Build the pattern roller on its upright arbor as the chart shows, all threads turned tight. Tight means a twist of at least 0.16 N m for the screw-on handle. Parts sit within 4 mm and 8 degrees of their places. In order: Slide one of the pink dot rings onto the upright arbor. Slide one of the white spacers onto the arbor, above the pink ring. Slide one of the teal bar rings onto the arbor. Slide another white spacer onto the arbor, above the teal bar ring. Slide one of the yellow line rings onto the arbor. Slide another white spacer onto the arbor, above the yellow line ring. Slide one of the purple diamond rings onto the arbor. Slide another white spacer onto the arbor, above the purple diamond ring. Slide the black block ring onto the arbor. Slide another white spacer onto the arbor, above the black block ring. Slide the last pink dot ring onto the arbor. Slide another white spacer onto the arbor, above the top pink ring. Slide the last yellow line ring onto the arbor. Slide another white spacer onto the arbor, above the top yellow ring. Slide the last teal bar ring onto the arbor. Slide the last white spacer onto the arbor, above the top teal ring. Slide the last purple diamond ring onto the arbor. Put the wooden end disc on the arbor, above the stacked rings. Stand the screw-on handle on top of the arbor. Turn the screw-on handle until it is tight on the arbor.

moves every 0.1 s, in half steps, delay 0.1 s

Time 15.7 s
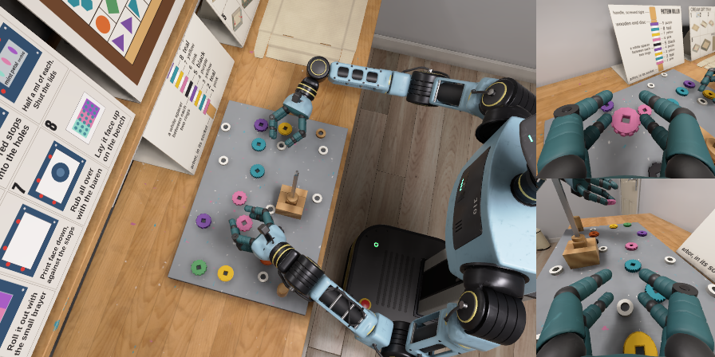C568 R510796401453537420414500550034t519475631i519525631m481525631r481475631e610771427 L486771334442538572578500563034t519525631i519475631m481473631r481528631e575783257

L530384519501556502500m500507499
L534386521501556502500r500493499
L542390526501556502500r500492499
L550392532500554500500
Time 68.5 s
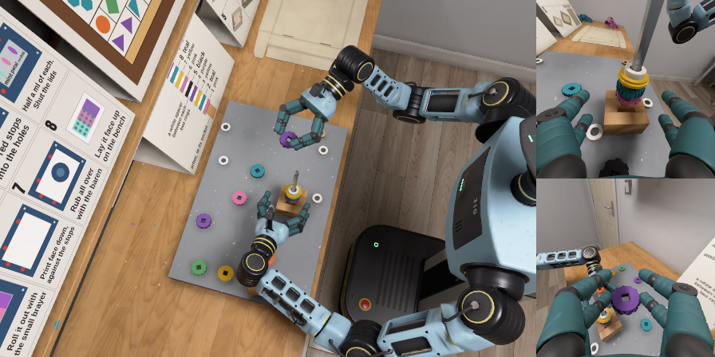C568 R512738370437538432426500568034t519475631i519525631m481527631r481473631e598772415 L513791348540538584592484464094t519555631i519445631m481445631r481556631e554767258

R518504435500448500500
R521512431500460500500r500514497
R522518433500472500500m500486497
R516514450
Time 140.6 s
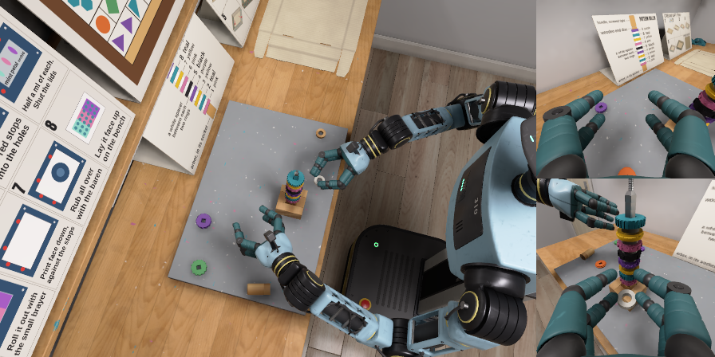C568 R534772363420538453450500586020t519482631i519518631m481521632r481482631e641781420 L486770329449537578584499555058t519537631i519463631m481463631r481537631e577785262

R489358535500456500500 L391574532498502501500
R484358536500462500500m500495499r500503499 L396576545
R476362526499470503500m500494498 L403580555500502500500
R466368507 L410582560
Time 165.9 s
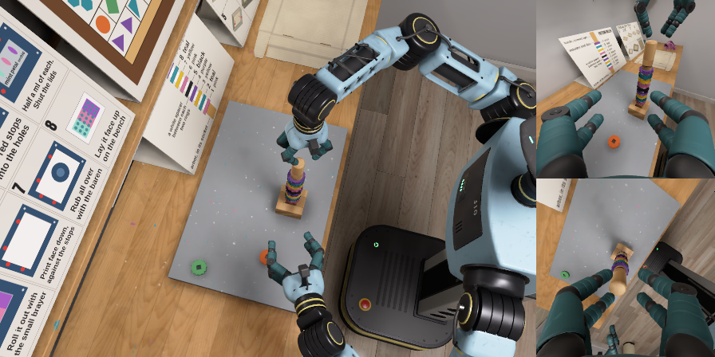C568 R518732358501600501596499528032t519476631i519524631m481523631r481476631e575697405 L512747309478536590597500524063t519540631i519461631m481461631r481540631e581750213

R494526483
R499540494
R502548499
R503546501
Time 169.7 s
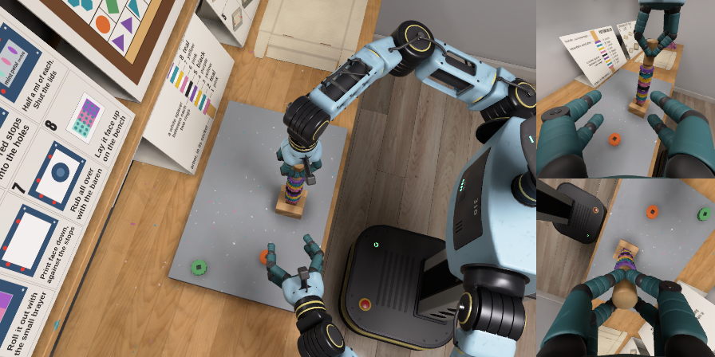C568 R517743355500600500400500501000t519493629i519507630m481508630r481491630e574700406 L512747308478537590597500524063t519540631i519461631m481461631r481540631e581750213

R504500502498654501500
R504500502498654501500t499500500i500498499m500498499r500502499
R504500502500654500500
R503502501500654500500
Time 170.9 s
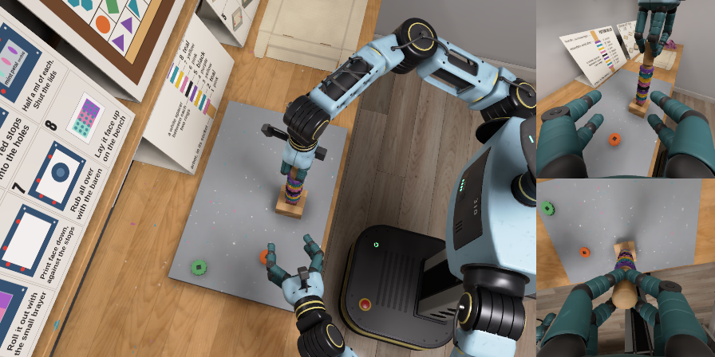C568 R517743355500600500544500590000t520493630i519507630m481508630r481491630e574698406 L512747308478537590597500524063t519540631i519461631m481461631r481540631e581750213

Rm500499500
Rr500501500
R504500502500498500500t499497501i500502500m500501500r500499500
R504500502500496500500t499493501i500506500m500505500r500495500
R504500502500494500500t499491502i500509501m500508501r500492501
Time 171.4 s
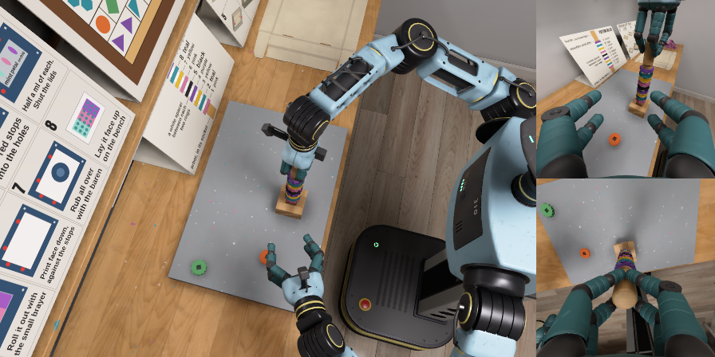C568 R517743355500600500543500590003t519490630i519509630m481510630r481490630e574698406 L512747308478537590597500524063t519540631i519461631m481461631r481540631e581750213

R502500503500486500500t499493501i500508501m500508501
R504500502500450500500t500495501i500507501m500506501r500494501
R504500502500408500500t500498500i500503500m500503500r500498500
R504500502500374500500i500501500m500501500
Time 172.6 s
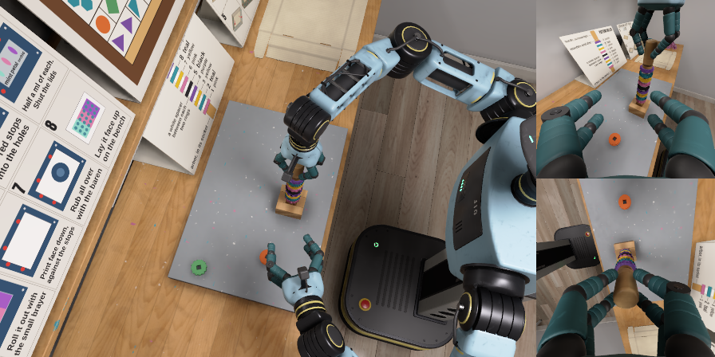C568 R517743356500600500402500521019t519483631i519518631m481517631r481483631e573703406 L512747308478537590597500524063t519540631i519461631m481461631r481540631e581750213

R503498501500348500500
R503498501500348500500
R503498501500348500500e498506497
R504500502500348500500
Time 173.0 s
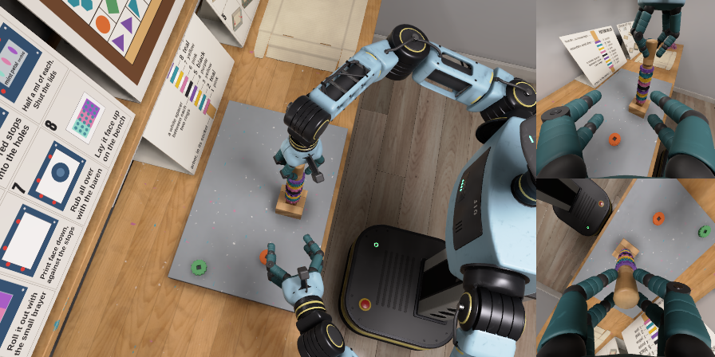C568 R517743356500600500417500444019t519483631i519518631m481517631r481483631e572705406 L512747308478537590597500524063t519540631i519461631m481461631r481540631e581750213

R504500502500348500500
R504500502502348499500
R503498501502348499500e496508493
R503498501500348500500
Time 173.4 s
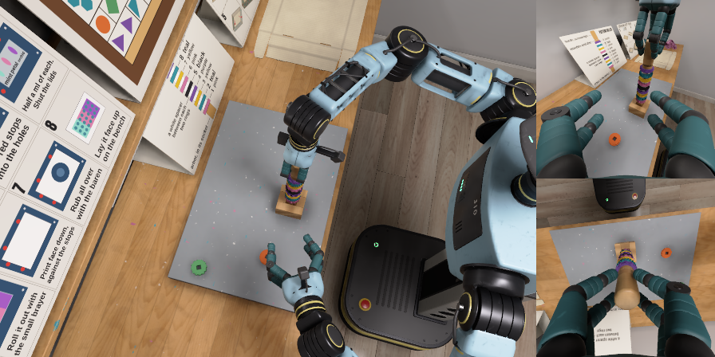C568 R517743356500600500484500401019t519483631i519517631m481517631r481483631e572706406 L512747308478537590597500524063t519540631i519461631m481461631r481540631e581750213

R503500501500348500500
R504500502500348500500e499504498
R504500502501348502500
R503498501500348500500
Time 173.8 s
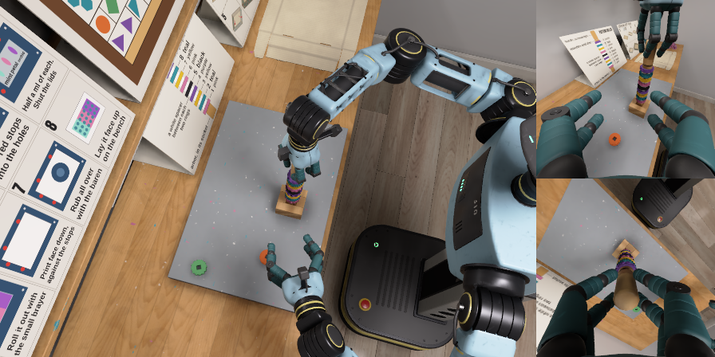C568 R517743356500600500561500421019t519483631i519517631m481517631r481483631e572707406 L512747308478537590597500524063t519540631i519461631m481461631r481540631e581750213

R503498501500348500500
R503498501500348500500e498504497
R503500501500348500500
R504500502501348502500
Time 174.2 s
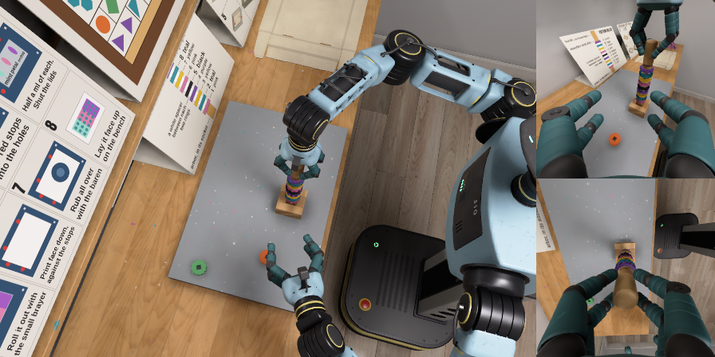C568 R517743356500600500599500490019t519483631i519517631m481517631r481483631e571708406 L512747308478537590597500524063t519540631i519461631m481461631r481540631e581750213

R504500502501356502500
R504498502500394500500
R504498502500438500500
hold
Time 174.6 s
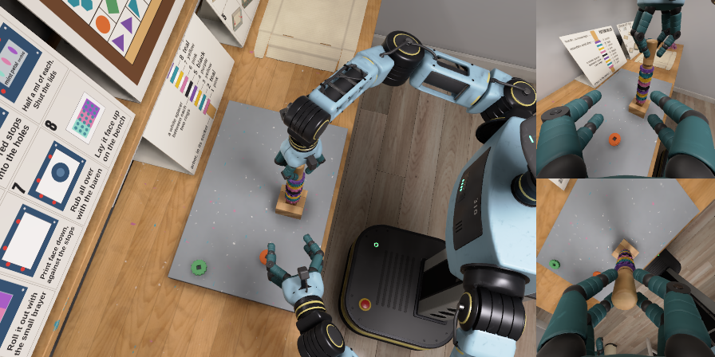C568 R517743356500600500586500551019t519483631i519517631m481517631r481483631e571709406 L512747308478537590597500524063t519540631i519461631m481461631r481540631e581750213

hold
hold
hold
Rt500506500i500495500m500495500r500505500
R501500502500502500500
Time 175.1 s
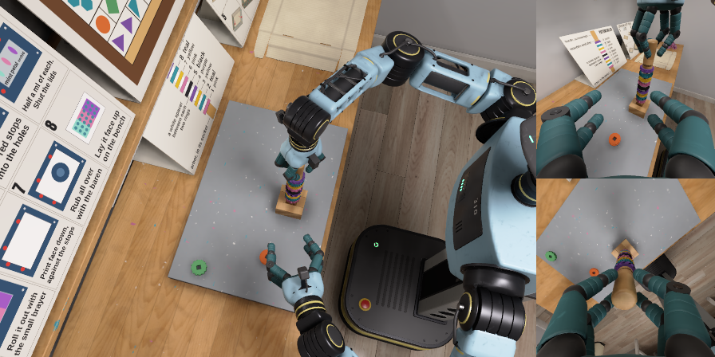C568 R517743356500600500584500554019t519483631i519517631m481517631r481483631e571709406 L512747308478537590597500524063t519540631i519461631m481461631r481540631e581750213

R501500502500506500500t500506500i500495500m500495500r500505500
R503500501500512500500t500501499i500499499m500499499r500502499
R504500502498526501500t500507496i500490495m500490495r500511495
R504500502498562501500t500511494i500484492m500483492r500517491
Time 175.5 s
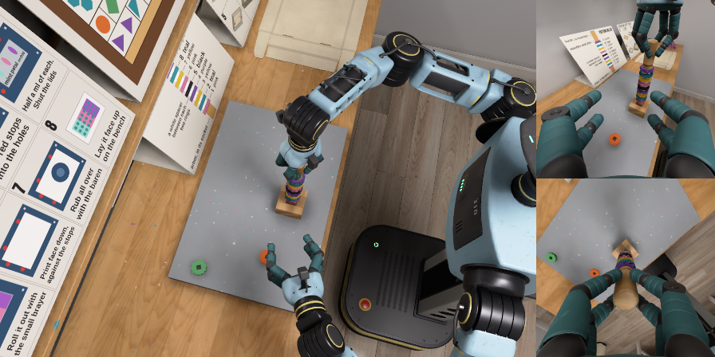C568 R517743356500600500586500551008t519488631i519513631m481513631r481488631e571709406 L512747308478537590597500524063t519540631i519461631m481461631r481540631e581750213

R504500502498598501500t500510496r500515493
R503500501500628500500t500509496i500485493m500485493r500515493
R503500501500642500500t499510496i500484492m500484492r500517492
R503502501500648500500t499511495i500483491m500482491r500519490
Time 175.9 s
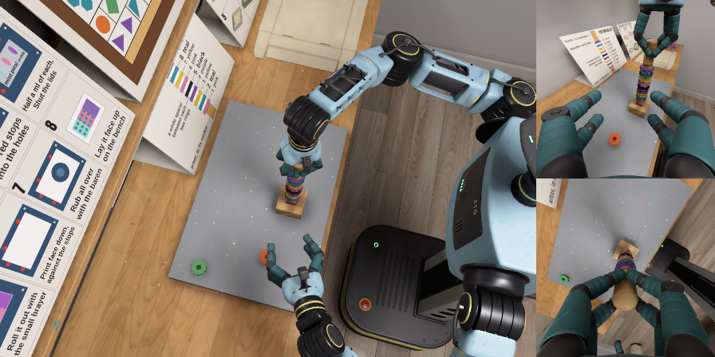C568 R517743356500600500600500503000t519493629i519507628m481507628r481493629e571710406 L512747308478537590597500524063t519540631i519461631m481461631r481540631e581750213

R504502502500650500500
R504502502500650500500t499509496i500484492m500485492r500516492
R504502502500650500500t499508496i500486493m500486493r500515492
R504502502500650500500t499507497i500487494m500488494r500513493
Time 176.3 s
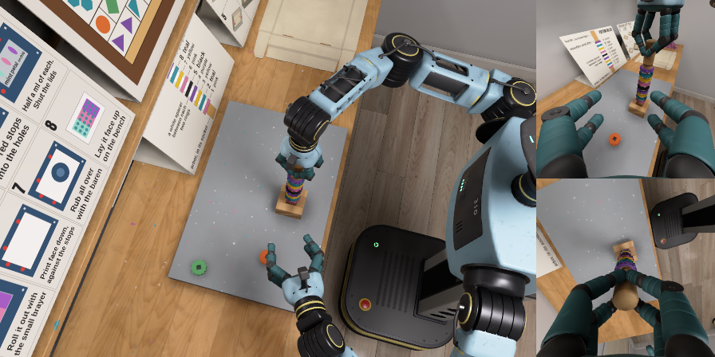C568 R517743356500600500572500430000t519494628i519507628m481507628r481493629e571711406 L512747308478537590597500524063t519540631i519461631m481461631r481540631e581750213

R502502503500650500500i500488495m500489495r500513494
R502502503500650500500t499506498i500489495r500512495
R504502502500650500500m500490495r500511495
R504502502498650501500i500489496m500490496
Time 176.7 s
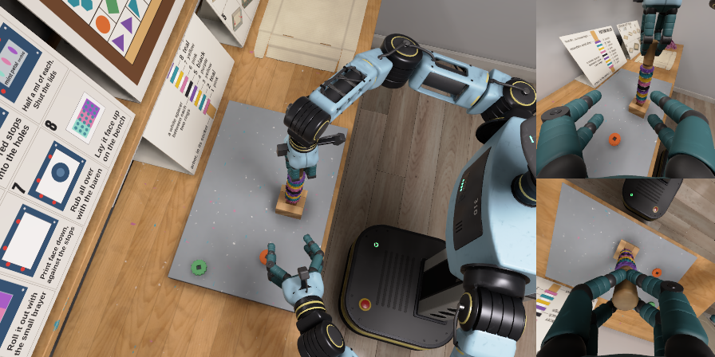C568 R517743356500600501500501400000t519494629i519507629m481507629r481493629e571711405 L512747308478537590597500524063t519540631i519461631m481461631r481540631e581750213

R504502502498650501500t499505498i500491496m500491496r500510496
R504502502498650501500t499504498i500492497m500492497r500509496
R502502503500650500500t499503499i500493497m500493497r500508497
R501502502500650500500i500494498m500494498r500507497
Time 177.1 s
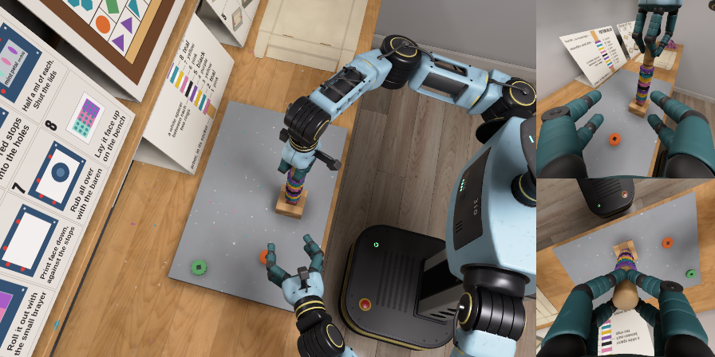C568 R517743356500600500428500430000t519494629i519508629m481507629r481493629e571712405 L512747308478537590597500524063t519540631i519461631m481461631r481540631e581750213

R501500502500650500500t499502499i500495498m500495498r500506498
R503500501498650501500r500505498
R504502502498650501500t499502500i500496499m500496499
R504502502498650501500t499502500r500504498
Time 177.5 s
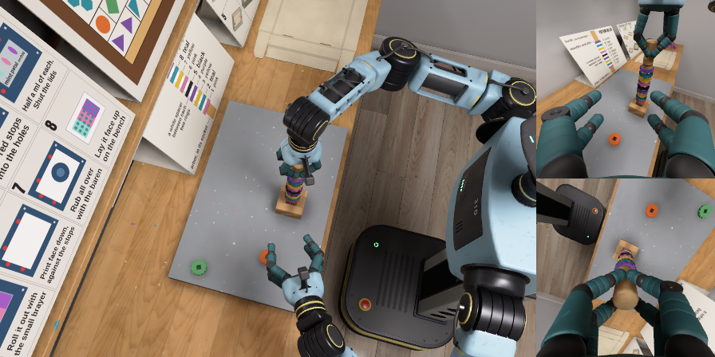C568 R517743355500600500400500503000t519493629i519508629m481508629r481493630e570713405 L512747308478537590597500524063t519540631i519461631m481461631r481540631e581750213

R504502502500650500500
R504500502500650500500t499501500i500497499m500497499r500504499
R504502502500650500500t499500500i500498500m500499500r500502500
R503502501500650500500t499499500i500499500r500501500
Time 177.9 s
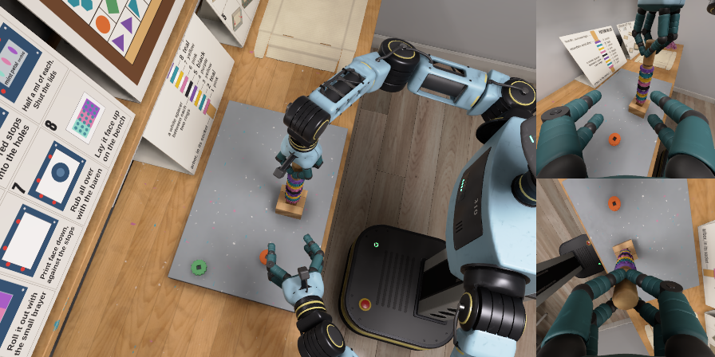C568 R517743356500600500433500574000t520493630i519508630m481508630r481492630e570714405 L512747308478537590597500524063t519540631i519461631m481461631r481540631e581750213

R504502502500650500500i500500501m500501500
R503500501500650500500t499498500i500501500r500501500
R504500502500642500500t499498501m500501501r500500501
R503500501500606500500i500502501m500501501
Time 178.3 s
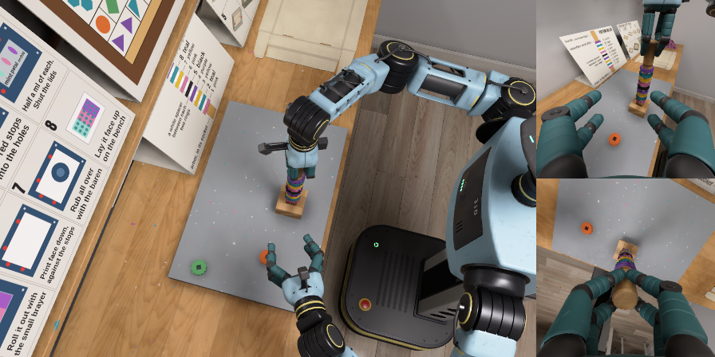C568 R517743356500600500507500600000t519492630i519508630m481508630r481492630e570715404 L512747308478537590597500524063t519540631i519461631m481461631r481540631e581750213

Rt499500500i500499500m500499500r500501499
Rt499501500i500499500r500501499
Ri500500501m500499499
Ri500501500
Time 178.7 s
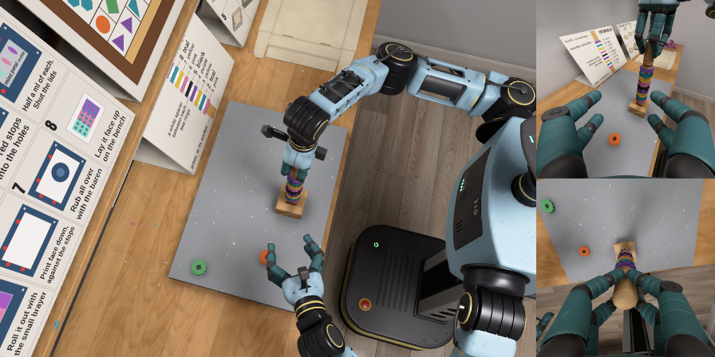C568 R517743355500600500541500591001t519491630i519508630m481509631r481491630e570716404 L512747308478537590597500524063t519540631i519461631m481461631r481540631e581750213

Rt499500500m500501500r500500501
Ri500501500r500500501
R504498502500498500500t499498500i500502500m500502500r500498500
R502498503500488500500t499494501i500505501m500504501r500494501e501486502
R502500503500450500500t499492501i500507501m500506501r500492501e508462509
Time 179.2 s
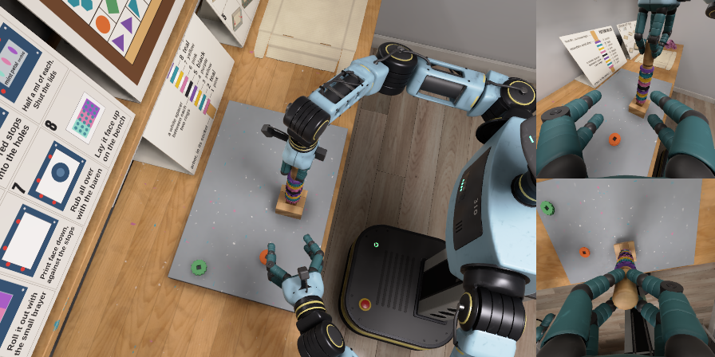C568 R517743355500600500541500591003t519490631i519510630m481511631r481491631e570715404 L512747308478537590597500524063t519540631i519461631m481461631r481540631e581750213

R504500502500408500500t500493500i500507500m500506500r500493500e512444512
R504498502500374500500i500505500m500504500r500494500e512446509
R504496502500358500500i500502500r500498500
R502498503498352501500
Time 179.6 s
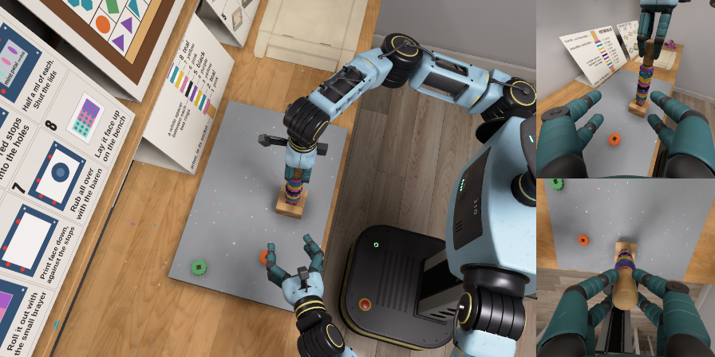C568 R517743355500600501496499600018t519483631i519517631m481517631r481483631e571708406 L512747308478537590597500524063t519540631i519461631m481461631r481540631e581750213

R501498502498350501500e500498500
R501500502500348500500t500501500
R503500501500348500500
R503500501500348500500
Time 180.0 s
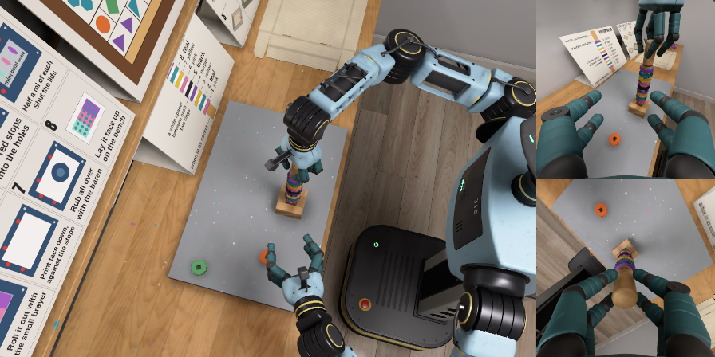C568 R517743356500600500425499566018t519483631i519517631m481517631r481483631e571708406 L512747308478537590597500524063t519540631i519461631m481461631r481540631e581750213

R504500502500348500500e499500498
R504498502500348500500
R504498502500348500500
R503498501500348500500
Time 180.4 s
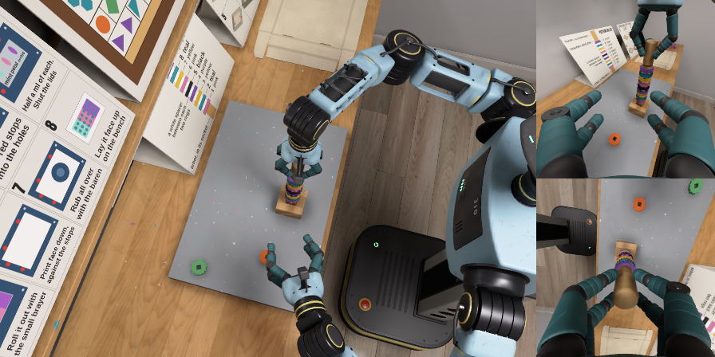C568 R517743356500600500400500491018t519483631i519517631m481517631r481483631e572709406 L512747308478537590597500524063t519540631i519461631m481461631r481540631e581750213

R503498501502348499500e503490498
R503500501502348499500
R504498502502348499500e504488500
R504500502500348500500
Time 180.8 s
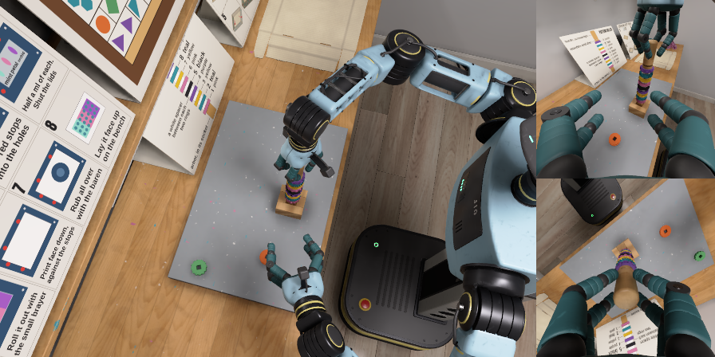C568 R517743356500600500438500421018t519483631i519517631m481517631r481483631e572708406 L512747308478537590597500524063t519540631i519461631m481461631r481540631e581750213

R504500502500346500500
R503500501500346500500
R503500501500348500500e498502497
R503498501500348500500
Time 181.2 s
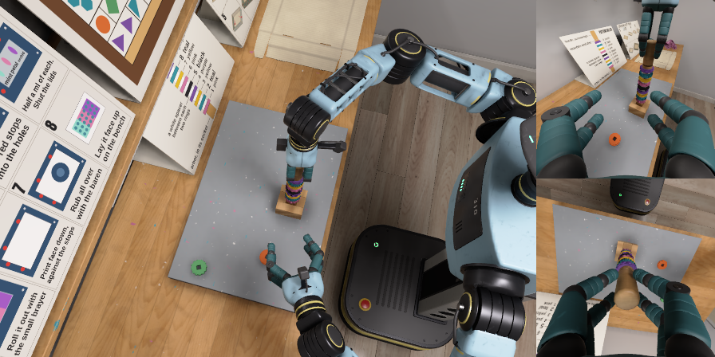C568 R517743356500600500516500401018t519483631i519517631m481517631r481483631e571709406 L512747308478537590597500524063t519540631i519461631m481461631r481540631e581750213

R503498501500348500500
R504498502500348500500
R504498502500348500500
R504498502501348502500e499502498
